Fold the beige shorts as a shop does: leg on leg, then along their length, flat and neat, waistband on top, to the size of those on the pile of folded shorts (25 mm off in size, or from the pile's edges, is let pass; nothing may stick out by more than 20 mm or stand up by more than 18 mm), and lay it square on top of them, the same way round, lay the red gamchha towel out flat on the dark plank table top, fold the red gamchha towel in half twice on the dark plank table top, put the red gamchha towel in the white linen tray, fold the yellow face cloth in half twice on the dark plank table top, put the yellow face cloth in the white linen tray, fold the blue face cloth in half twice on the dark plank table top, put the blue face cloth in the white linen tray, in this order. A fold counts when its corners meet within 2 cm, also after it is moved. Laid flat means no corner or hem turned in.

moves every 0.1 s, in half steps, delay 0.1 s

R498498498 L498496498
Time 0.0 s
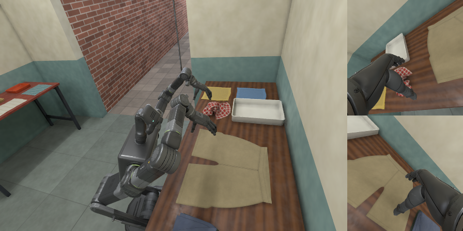C535 R518669444500600500599500487096t515488623i521606624m504606625r487607622l472604602e473637372 L528681549500600500401500513096t515512623i521394624m504394625r487393622l472396602e456687580

E490500
E466500
E432500
E400499
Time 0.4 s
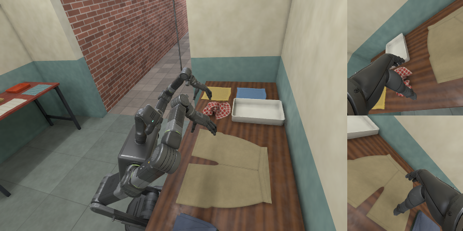C535 R518669444500600500599500487096t515488623i521606624m504606625r487607622l472604602e473637372 L528681549500600500401500513096t515512623i521394624m504394625r487393622l472396602e456687580

E380499
E375499
E387500
E416500
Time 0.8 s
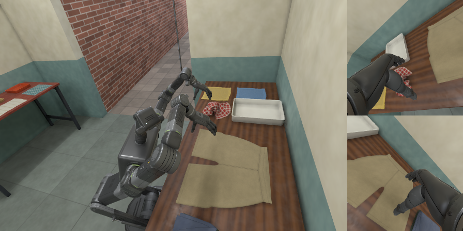C535 R518669444500600500599500487096t515488623i521606624m504606625r487607622l472604602e473637372 L528681549500600500401500513096t515512623i521394624m504394625r487393622l472396602e456687580

E451500
hold
hold
hold
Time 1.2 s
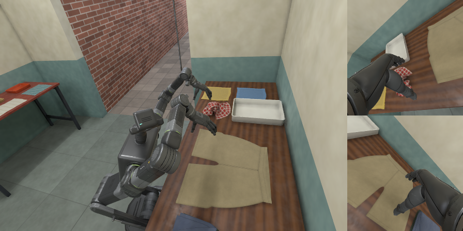C535 R518669444500600500599500487096t515488623i521606624m504606625r487607622l472604602e473637372 L528681549500600500401500513096t515512623i521394624m504394625r487393622l472396602e456687580

hold
L497498498
hold
R497494498 L497494498
R494482498e505496503 L494482498e500492500
R491466499499500497500e507486504 L494464498499500497500e498476499
R491450499e506474506 L494448498e498462499
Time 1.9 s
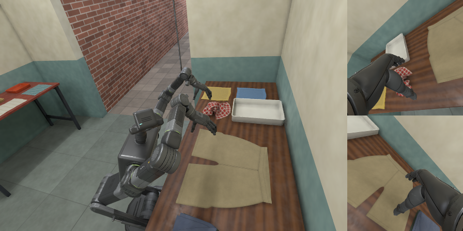C535 R517668444500600500599500487096t515488623i521606624m504606625r487607622l472604602e474637372 L528680549500600500401500513096t515512623i521394624m504394625r487393622l472396602e456687580

R491440499e500466507 L494440498e502452497
R497444498e497464508 L494444498e502452497
R499452497e496464507 L498450499e499456497
R501456498e494464506 L499454497e498456499
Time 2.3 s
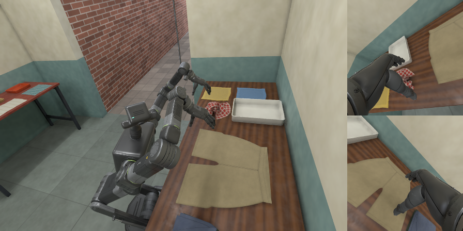C535 R516657444501600500599499487096t515488623i521606624m504606625r487607622l472604602e473630373 L527669549501600499401501513096t515512623i521394624m504394625r487393622l472396602e457678579

R499456497e494464506 L499456497e499458497
R499458497e495464504 L499456497e499460497
R499456497e495462504 L499456497e499458497
R499456497e494460506 L499454497e499458497
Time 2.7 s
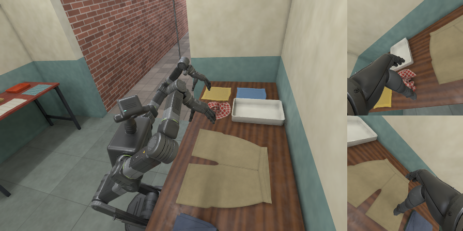C535 R517648444501600499599499487096t515488623i521606624m504606625r487607622l472604602e472623374 L527661549501600499401501513096t515512623i521394624m504394625r487393622l472396602e457669578

R499458497e495462504 L499456497e500460496
R501462498502500501500e498464503 L501462498502500501500e502464497
R501470498e501468503 L502472497e499468497
R502486497e503484502 L502484497e502486497
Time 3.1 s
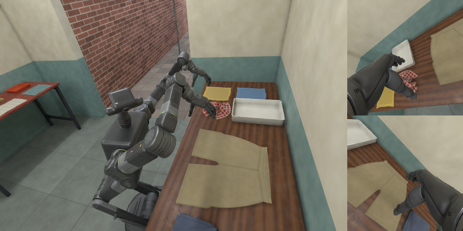C535 R517640444500600500599500487096t515488623i521606624m504606625r487607622l472604602e471615374 L527653549501600500401501513096t515512623i521394624m504394625r487393622l472396602e457661577

L502494497e504500498
hold
R499496497500500500500 L498496499
L497494498500500500500
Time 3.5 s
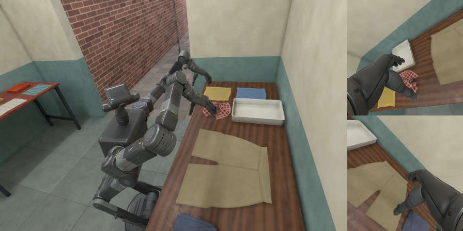C535 R517639444500600500599500487096t515488623i521606624m504606625r487607622l472604602e472614374 L528652549500600500401500513096t515512623i521394624m504394625r487393622l472396602e458660577

R497496498
L497496498 E504501
E522504
E553509
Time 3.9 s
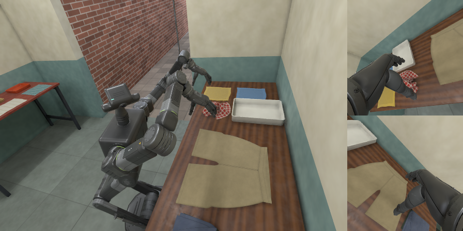C535 R518639444500600500599500487096t515488623i521606624m504606625r487607622l472604602e472614374 L528651549500600500401500513096t515512623i521394624m504394625r487393622l472396602e458660577

E588516
E616521
E630523
E629523
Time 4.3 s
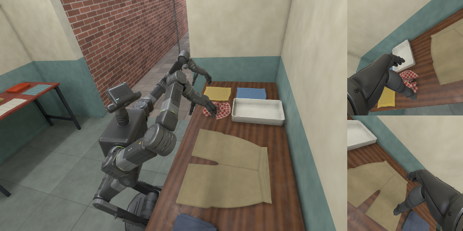C535 R518639444500600500599500487096t515488623i521606624m504606625r487607622l472604602e472614374 L528651549500600500401500513096t515512623i521394624m504394625r487393622l472396602e458660577

E612520
E580515
hold
hold
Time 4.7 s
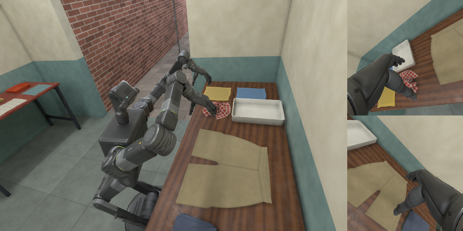C535 R518639444500600500599500487096t515488623i521606624m504606625r487607622l472604602e472614374 L528651549500600500401500513096t515512623i521394624m504394625r487393622l472396602e458660577

hold
hold
hold
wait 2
B501502497
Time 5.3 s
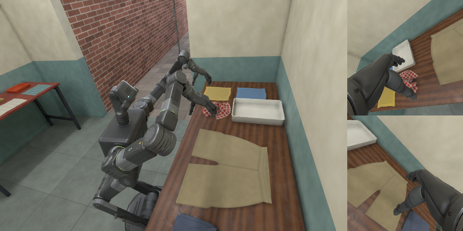C535 R518639444500600500599500487096t515488623i521606624m504606625r487607622l472604602e472614374 L528651549500600500401500513096t515512623i521394624m504394625r487393622l472396602e458660577

B504508487
B508516471
B512525455
B516532443
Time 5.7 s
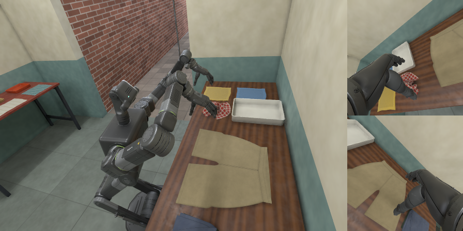C535 R518638442500600500599500483096t515488623i521606624m504606625r487607622l472604602e471614375 L533651546500600500401500517096t515512623i521394624m504394625r487393622l472396602e465660578

B519537435
B520539430
B520539430
B519537434
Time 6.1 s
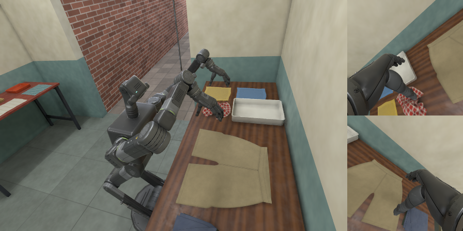C535 R526639436500600500594500465096t515488623i521606624m504606625r487607622l472604602e466614378 L560652536500600500406500535096t515512623i521394624m504394625r487393622l472396602e498660579

B517532442
B513526452
B509518467
B504509484
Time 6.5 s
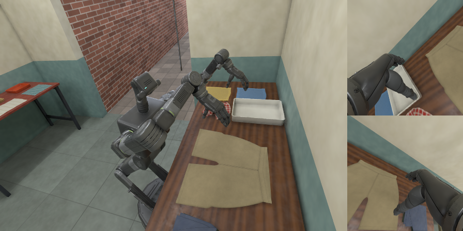C535 R532639428500600500586500449096t515488623i521606624m504606625r487607622l472604602e462614381 L583652520500600500414500551096t515512623i521394624m504394625r487393622l472396602e529660573

hold
hold
hold
hold
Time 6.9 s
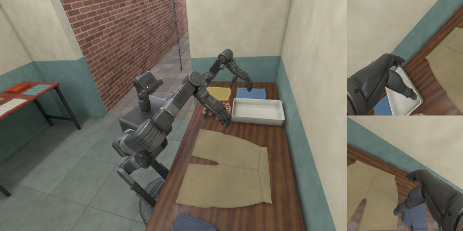C535 R532638426500600500585500447096t515488623i521606624m504606625r487607622l472604602e461614381 L585651517500600500416500554096t515512623i521394624m504394625r487393622l472396602e534659572

hold
hold
hold
hold
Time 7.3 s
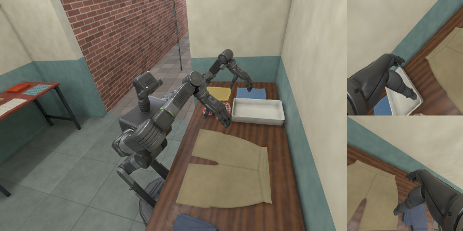C535 R533639427500600500585500447096t515488623i521606624m504606625r487607622l472604602e461614382 L586652517500600500416500554096t515512623i521394624m504394625r487393622l472396602e534660572

hold
hold
hold
hold
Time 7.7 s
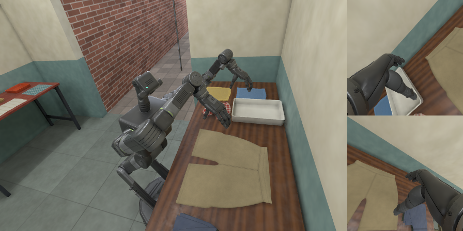C535 R532639426500600500584500447096t515488623i521606624m504606625r487607622l472604602e461614382 L586651517500600500416500554096t515512623i521394624m504394625r487393622l472396602e534660572

R496502505504498500500
R495506510513496501500
R494512520520494502500e501510490
R492514529527494504500e500510488
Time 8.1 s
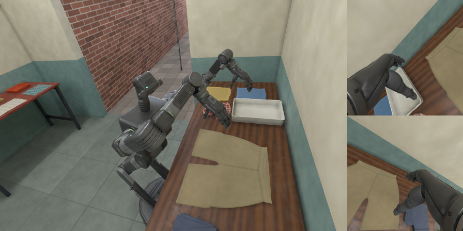C535 R532639428500600503585502448096t515488623i521606624m504606625r487607622l472604602e462615381 L586651517500600500416500554096t515512623i521394624m504394625r487393622l472396602e534660572

R490516537534492505500e499514484
R487516546544492505500e498520478
R480514555553492509500e497526473
R476506563561492511500e498530471
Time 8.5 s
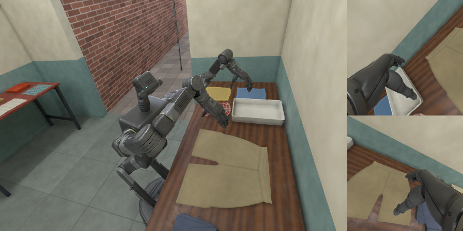C535 R531643436496597525587516454096t515488623i521606624m504606625r487607622l472604602e461617378 L586651517500600500416500554096t515512623i521394624m504394625r487393622l472396602e534660572

R471494566568494514500e496534467
R464482570576496516500e494538464
R459464566584500520500e493544462
R458446560590502526500e488548458
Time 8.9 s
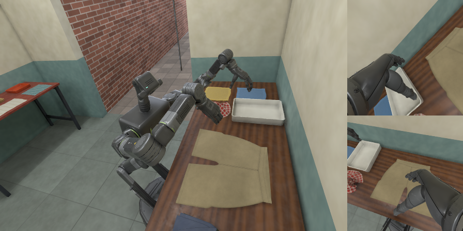C535 R525642451486575564586541471096t515488623i521606624m504606625r487607622l472604602e460624371 L586651517500600500416500554096t515512623i521394624m504394625r487393622l472396602e534660572

R459428547593506531500e486550459
R463410531599508537500e483554459
R469398508603512543500e480560458
R481388481606514551500e477558460
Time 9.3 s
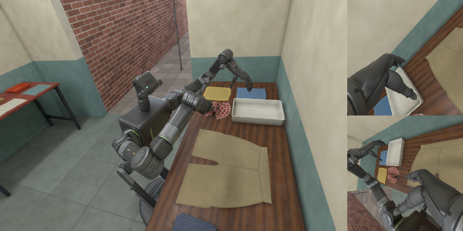C535 R518627462480520596575566502096t515488623i521606624m504606625r487607622l472604602e457633363 L586651517500600500416500554096t515512623i521394624m504394625r487393622l472396602e534660572

R493386452607516557500e473560458
R508394424607518565500e469562463
R524410397609518571500e465566463
R538430374608518576500e460560466
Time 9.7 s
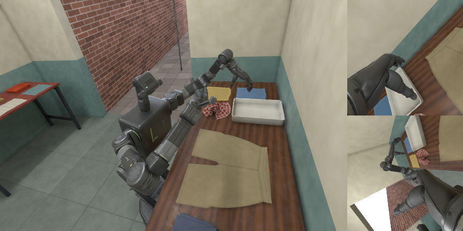C535 R517603454497447585550572547096t515488623i521606624m504606625r487607622l472604602e452645355 L586651517500600500416500554096t515512623i521394624m504394625r487393622l472396602e534660572

R551462356605518580500e456564469
R556500349603518584500e454562472
R558538345601518588500
R552574354596518588500
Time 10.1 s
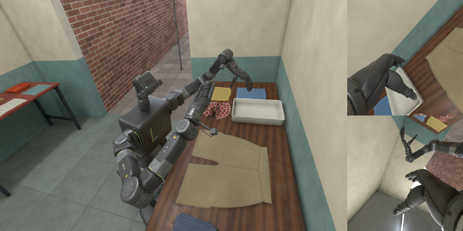C535 R529593426546416528526543587096t515488623i521606624m504606625r487607622l472604602e443656349 L586651517500600500416500554096t515512623i521394624m504394625r487393622l472396602e534659572

R544606363594516592500e449552483
R528634383588516591500e448548486
R510656404582514592500e445542488
R489668424577514591500e444538490
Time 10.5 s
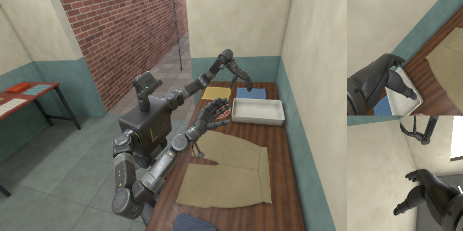C535 R540614397588458477524497597096t515488623i521606624m504606625r487607622l472604602e433666345 L586651517500600500416500554096t515512623i521394624m504394625r487393622l472396602e534660572

R467672445571514590500e446534494
R448672467565514587500e447528496
R429662486558512584500e448522497
R416650499553510583500e451518498
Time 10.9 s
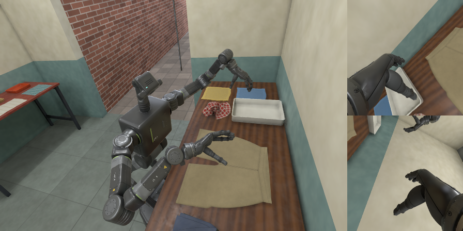C535 R535650385589529465543472586096t515488623i521606624m504606625r487607622l472604602e422673344 L586651517500600500416500554096t515512623i521394624m504394625r487393622l472396602e534660572

R405634511545510578500e455514500
R400618518540508574500e461512501
R398598522534506568500e463510502
R399580524530504562500e466508503
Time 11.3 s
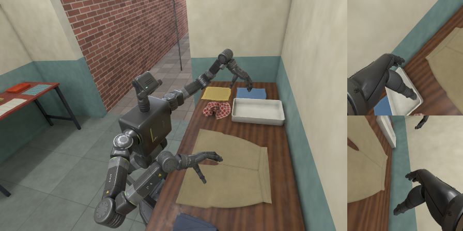C535 R516680387557579478564475573096t515488623i521606624m504606625r487607622l472604602e412677344 L586651517500600500416500554096t515512623i521394624m504394625r487393622l472396602e534659572

R403564523524504556500e471504502
R412550522519502549500e475504502
R424536518517502541500e481502503
R435526517513500535500e484502501
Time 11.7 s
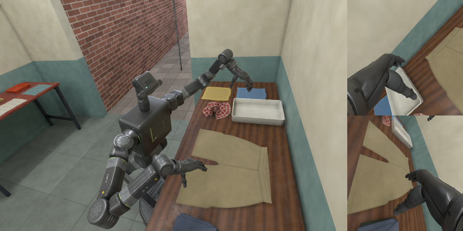C535 R496695392522597492573489568096t515488623i521606624m504606625r487607622l472604602e405678344 L586651517500600500416500554096t515512623i521394624m504394625r487393622l472396602e534660572

R448518512510500527500e487500501
R463512509506500520500
R479506504505500511500
hold
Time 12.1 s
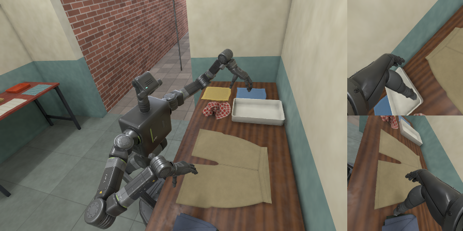C535 R484699395502600499574499567096t515488623i521606624m504606625r487607622l472604602e402678344 L586651517500600500416500554096t515512623i521394624m504394625r487393622l472396602e534660572

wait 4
R499498498
hold
hold
Rt500503501i500499500m500499500r500499500l500499501 L500502481502506499500t500497501i500501500m500501500r500502500l500501501
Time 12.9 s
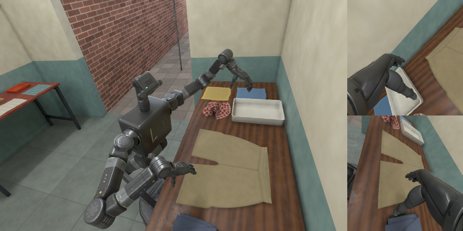C535 R483700395500600500574500567096t515488623i521606624m504606625r487607622l472604602e402678344 L586651517500600500416500554096t515512623i521394624m504394625r487393622l472396602e534660572

Rt500509502i500496501m500497500r500495500l500497502 L503506460502512496500t500492502i500504501m500502500r500505500l500503502
R498500497t500504501i500496501m500495500 L508514434504518495500t500496501i500504501m500505500
Rt500508502i500491502r500494500l500496502 L509520416505522492500t500491502i500508502r500505500l500504502
R496502498t500501500i500497500m500498500r500498500l500499500 L509524406505526492500t500499500i500503500m500502500r500502500l500501500
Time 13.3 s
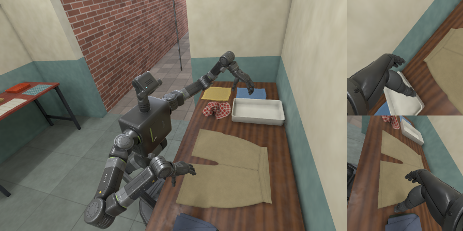C535 R483700395500600500574500567093t515494625i521601625m504602625r488602622l472601604e402678345 L587653509502600502421501561093t515506625i521399625m504397625r488398622l472399604e536660569

R496502498t500503500i500496500m500495500r500495500l500498501 L509524409505526492500t500497500i500504500m500505500r500505500l500502501
R496504498m500495500l500501500 L507526410505526492500t500499499i500502499m500505500l500499500
R497504499t500502499i500496500m500495500r500495500l500496502 L506528413505524492500t500498499i500504500m500505500r500505500l500504502
R497506499498500501500t500502499i500496500m500495500r500496500l500497501 L506530413503524493500t500497500i500504500m500505500r500504500l500503501
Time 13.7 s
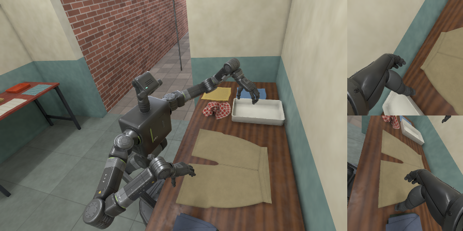C535 R483701394500600500574500567084t515498625i521596626m504597625r488596622l472600605e401678345 L589659491508600504433502574083t515502625i521405625m504403625r488403622l472400605e543662560

R497506499t500503500i500496500m500495500r500495500l500496502 L506532416504522495500t500495500m500502500r500505500l500505502
R497508499t500504500i500497500m500495500l500497501 L504534417503522493500t500483501i500509501m500505500r500504500l500503501
R497508499t500509501i500497500m500498500r500495500l500496502 L505536419503520493500t500497500i500504500r500504500l500503501e517512456
R494510499t500501500i500499500m500498500r500498500l500499501 L503536420503520493500t500499499i500503499m500505500r500503500e516510454
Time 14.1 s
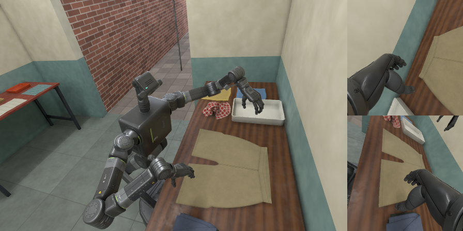C535 R483702394500600500574501567074t515502625i521591626m504591625r488591622l472593608e401678345 L591666474513599505445503583066t515491625i521412626m504408625r488409622l473410609e548665550

R494510499t500503500i500496500m500495500r500496500l500496501 L503536422503518493500t500498499i500500499m500502500r500505500l499501500e515512453
R496510500 L501538423503518493500t501483499i500507500m500505500e514516451
R497510499t500503500i500496500m500495500r500496500l500496500 L501540423504518495500t500498500i500504500r500504500l499501499e513516449
R497512499t500503500i500496500m500497500r500497500l500500499 L502542425502516496500t499501500i500501500m500501500l499499499
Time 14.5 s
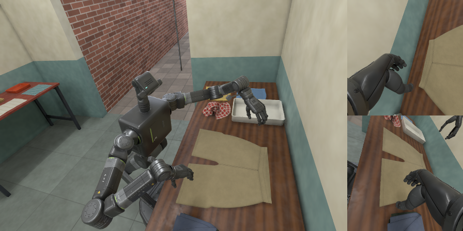C535 R482704394500600500574501567066t515506625i521587626m504586625r488587622l473585610e399678345 L592673458517598506456502590054t516484624i521416625m504413625r488414621l473415610e551667540

R497514499t500503500i500496500m500496500r500496500l499502499 L499544425502516496500i500501500m500502500r500502500l499496499
R496514500t500503500i500497500l499503498 L499542427501514494500t500499500m500501500r500502500l499499498
R496514500t500503500i500496500m500496500r500497500l499503498 L498542430501514494500t500492500i500505500m500502500r500504500l500501498
R496514500t500504500l499503498 L497544431502512496500t500499500i500502500m500504500r500503500l500499499
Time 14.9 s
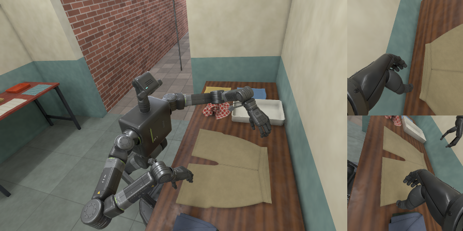C535 R482708394500600500574501567058t515510625i521582626m504582625r488582622l473582611e398679345 L592682443521598506466501594055t515487624i521418625m504415625r488417622l473416610e553670530

R497516499i500497500m500497500r500497500l499508498 L498548433502512496500t500495500i500503500m500503500r500503500l500501500
R497516499t500503500m500499500 L498548433502510496500t501488498i500507499m500505499l500502500
R497518499t500510499i500494499m500496499r500498500 L496548434501510497500t500501500i500502500m500504500r500502500l500504500
R498518501t500501500i500498500m500498500l500501500 L494548435501508497500t500504500
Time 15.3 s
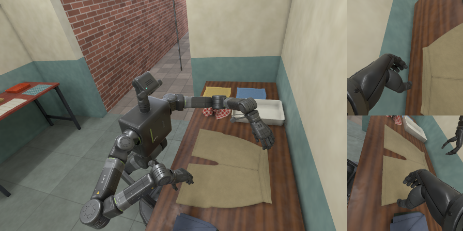C535 R481711393500600500574501567050t515514625i521579626m504579625r488579622l472589609e396680346 L592692430523597507473500596039t516477624i521424625m504420625r488420622l473418609e553674519

R498518501t500503500i500498500m500498500r500498500l500493500 L495548437501506497500i500499501m500503501r500502500l500502500
R496518500t500499500i500501500l500490500 L494548438501506497500m500502500
R496520500i500499500m499500500r500498500l500500499 L494550438499506498500t500499500i500501500m500502500r500502500l500502500
R497520499m500499500l500496500 L493550440499504498500l500501500
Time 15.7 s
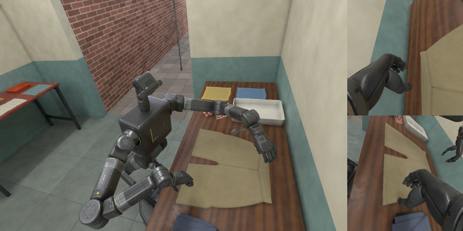C535 R481715393500600500574501567044t515517624i521576625m504577625r488578622l473581609e395680346 L591702417524597506478499597045t515483624i521423626m504423625r488422622l473421609e552677509

R498522501i501500500m500501500l500497500 L493552440499502498500i500501500l500501500
R498524501t500505500i500498500m500499500l500495500 L491552442e485512450
R497528502t500501500i500499500r500499500l500499500 L490552443r500501500l500501500
R496536500t500503500i500498500l500499500 L489556445i500501500m500501500
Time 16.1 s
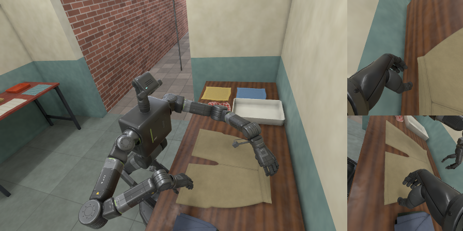C535 R481720393500600500574500567042t515519624i521575625m504576625r488577622l472579609e394681347 L590713404525597506479500598043t515482624i521424626m504424625r488423622l472422609e549681498

R497544502t500499500i500501500m500499500l500499500 L490562447
R498552501i500501500 L489566450t500496500i500503500m500501500
R498554501l500499500 L491564452t500499500i500501500
R498548501 L490556461
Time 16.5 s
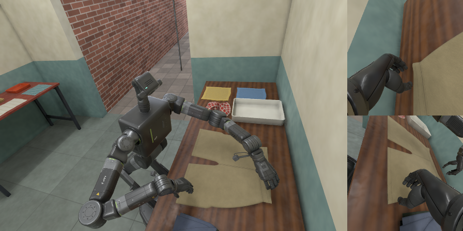C535 R480730392500600500574501567041t515519624i521575625m504575625r488576622l472578609e392683348 L588725393525597506479500598039t515480624i521426626m504425625r488424622l472422609e545684488

R498534501 L493540474i500499500
R498518504 L496520486
L498506497
R499498503
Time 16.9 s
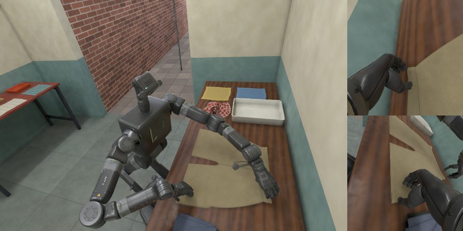C535 R480736392500600500574500567042t515519624i521575625m504575625r488576622l472577609e391686348 L587733388525597506479500598040t515481624i521426626m504425625r488424622l472422609e541687481

hold
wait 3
R500496504 L500496504
L499494506
hold
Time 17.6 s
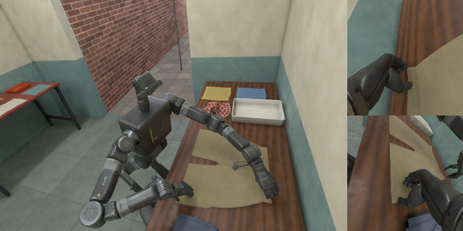C535 R480736392500600500574500567042t515519624i521575625m504575625r488576622l472577609e391686348 L587733388525597506479500598040t515481624i521426626m504425625r488424622l472422609e541687481

hold
R499498503
hold
R499500503 L501502502
R499504503 L501510502497500499500
R500508504502500499500 L499518503
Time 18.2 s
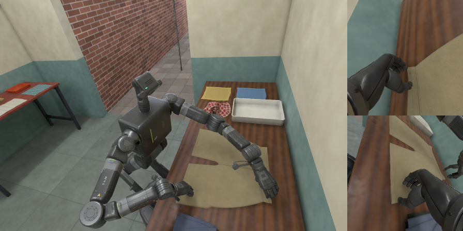C535 R480736392500600500574500567042t515519624i521575625m504575625r488576622l472577609e391686348 L587733389525597506479500598040t515481624i521426626m504425625r488424622l472422609e541687481

R500510504 L499520503494500499500
R499510503502500499500 L501520502494500499500
R499510503 L501520502494500499500
R501508502502502499500 L498516501
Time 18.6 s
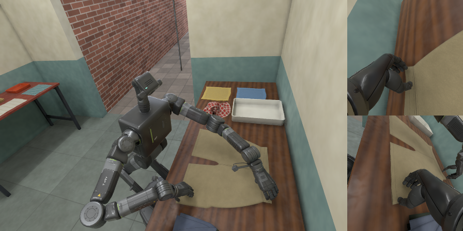C535 R480738393500600501574499567042t515519624i521575625m504575625r488576622l472577609e391687349 L587737388526597503479503598040t515481624i521426626m504425625r488424622l472422609e540690482

hold
R499500503
L499498503
hold
hold
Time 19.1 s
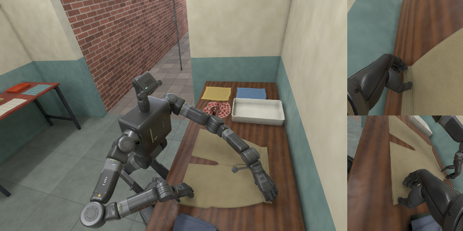C535 R480739393501600502575498566042t515519624i521575625m504575625r488576622l472577609e391687349 L587739388526597502479504598040t515481624i521426626m504425625r488424622l472422609e540691483

R499500503 L499500503
R499502503 L501502502
R499504503 L501504502
R499504503 L501504502
R499506503 L502506503
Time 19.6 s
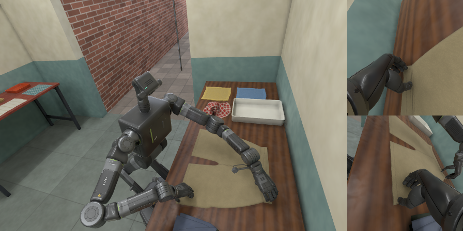C535 R480740393501600502575498566042t515519624i521575625m504575625r488576622l472577609e391687349 L587740388526597502479504598040t515481624i521426626m504425625r488424622l472422609e540691482

R499506503 L502506503
R501504502 L502506503
R501504502 L501504502
L502506503
